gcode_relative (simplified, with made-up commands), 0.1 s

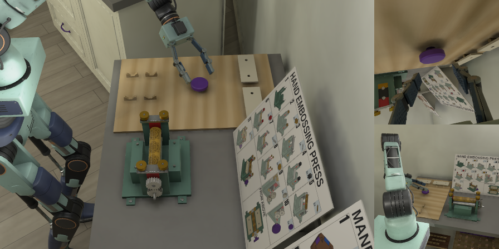R 596 91 76, 43 -75 -50, 87 50 0, 74. Base. Camera 575 -966 1046, -1 65 -76, 100 -2 -3

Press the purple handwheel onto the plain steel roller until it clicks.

G4 P0
